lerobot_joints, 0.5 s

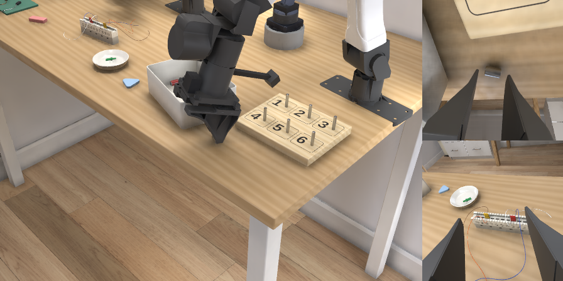R joints -63 -3 147 52 19 77, 291 -366 123, 80 51 -32, 53 -85 -4, 75. L joints 13 14 112 36 88 -4, 402 218 21, 30 -11 -95, 30 95 -2, 34. Camera 893 807 580, -50 -62 -60, -77 63 -1
{"right_j1.pos": -62.5, "right_j2.pos": -3.4, "right_j3.pos": 146.9, "right_j4.pos": 51.6, "right_j5.pos": 19.2, "right_j6.pos": 76.7, "right_grip.pos": 100, "left_j1.pos": 12.9, "left_j2.pos": 13.7, "left_j3.pos": 112.0, "left_j4.pos": 36.0, "left_j5.pos": 87.6, "left_j6.pos": -4.2, "left_grip.pos": 45}

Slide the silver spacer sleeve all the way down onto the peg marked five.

{"right_j1.pos": -62.5, "right_j2.pos": -3.4, "right_j3.pos": 146.9, "right_j4.pos": 51.6, "right_j5.pos": 19.2, "right_j6.pos": 76.7, "right_grip.pos": 100, "left_j1.pos": 6.8, "left_j2.pos": 23.9, "left_j3.pos": 95.7, "left_j4.pos": 54.9, "left_j5.pos": 80.8, "left_j6.pos": 16.8, "left_grip.pos": 45}
